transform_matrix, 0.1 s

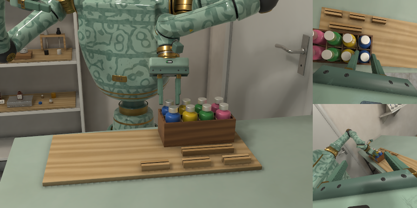R 413 -85 1226, -2 98 -18, 98 -2 -19, 110. L 456 268 970, 46 14 -88, 30 -95 0, 35. Base. Camera 1441 506 1370, -89 -25 -38, -27 96 1
right matrix: 0.194 0.981 -0.018 0.413 0.177 -0.017 0.984 -0.085 0.965 -0.194 -0.176 1.226; gripper: 0.110
left matrix: 0.835 0.302 0.460 0.456 0.266 -0.953 0.142 0.268 0.481 0.004 -0.877 0.970; gripper: 0.035
base: 0.000 0.000 0.000

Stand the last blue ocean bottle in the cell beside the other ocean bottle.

right matrix: 0.193 0.981 -0.018 0.413 0.177 -0.017 0.984 -0.086 0.965 -0.194 -0.176 1.226
left matrix: 0.835 0.302 0.461 0.455 0.267 -0.953 0.142 0.268 0.482 0.005 -0.876 0.974
